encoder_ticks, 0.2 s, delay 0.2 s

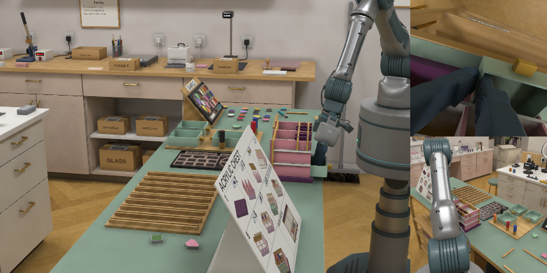R joints -70 42 104 -21 29 80, 270 520 899, 20 3 -98, -14 99 1, 2. Torso joints 235. Base. Camera 72 2249 1522, 31 -90 -30, -95 -33 -1
1256,2529,3233,1809,2379,2955,2,235,0,0,2048

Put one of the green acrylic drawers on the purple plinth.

1259,2533,3228,1809,2381,2950,17,235,0,0,2048
